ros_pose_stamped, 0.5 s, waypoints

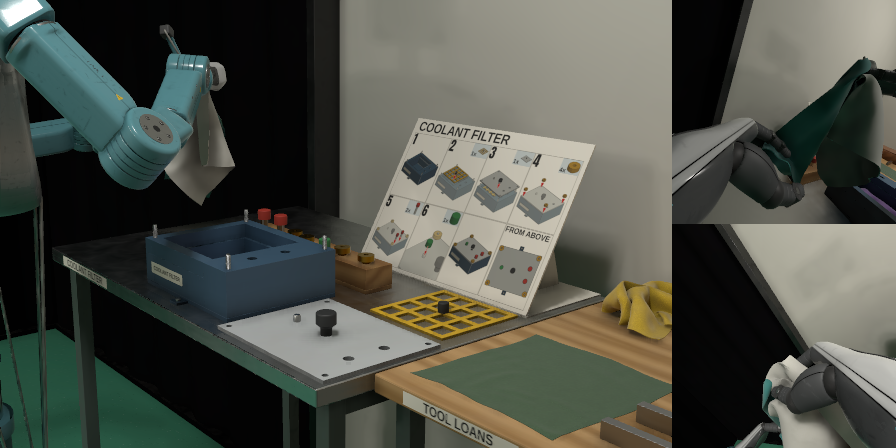R 469 -29 336, 0 97 -24, 100 0 0, 0, tips 20 49 121, 20 57 126, 5 42 120. L 468 77 161, -9 -90 -42, -97 18 -18, 40, tips 15 -21 124, 21 -75 126, 4 -75 125. Base. Camera -447 -1663 511, 60 76 -24, 79 -62 0
right_pose: {position: {x: 0.4687, y: -0.0291, z: 0.3356}, orientation: {x: -0.560, y: -0.556, z: -0.435, w: 0.434}}
right_gripper: {position: 0.0000}
right_thumb: {thumb_x: 0.0196, thumb_y: 0.0487, thumb_z: 0.1213}
right_index: {index_x: 0.0202, index_y: 0.0573, index_z: 0.1265}
right_middle: {middle_x: 0.0050, middle_y: 0.0424, middle_z: 0.1203}
left_pose: {position: {x: 0.4678, y: 0.0769, z: 0.1611}, orientation: {x: 0.502, y: -0.676, z: 0.400, w: 0.362}}
left_gripper: {position: 0.0396}
left_thumb: {thumb_x: 0.0147, thumb_y: -0.0208, thumb_z: 0.1243}
left_index: {index_x: 0.0213, index_y: -0.0754, index_z: 0.1258}
left_middle: {middle_x: 0.0044, middle_y: -0.0753, middle_z: 0.1250}
base: {forward: 0.0000, left: 0.0000, turn_left: 0.000}

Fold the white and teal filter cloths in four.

right_pose: {position: {x: 0.4690, y: -0.0286, z: 0.3359}, orientation: {x: -0.560, y: -0.557, z: -0.434, w: 0.434}}
right_thumb: {thumb_x: 0.0202, thumb_y: 0.0708, thumb_z: 0.1085}
right_index: {index_x: 0.0195, index_y: 0.0315, index_z: 0.1143}
right_middle: {middle_x: 0.0050, middle_y: 0.0418, middle_z: 0.1201}
left_pose: {position: {x: 0.4669, y: 0.1049, z: 0.1579}, orientation: {x: 0.541, y: -0.648, z: 0.389, w: 0.368}}
left_gripper: {position: 0.0380}
left_thumb: {thumb_x: 0.0149, thumb_y: -0.0213, thumb_z: 0.1243}
left_index: {index_x: 0.0213, index_y: -0.0731, index_z: 0.1258}
left_middle: {middle_x: 0.0044, middle_y: -0.0751, middle_z: 0.1254}
base: {forward: 0.0000, left: -0.0004, turn_left: 0.000}
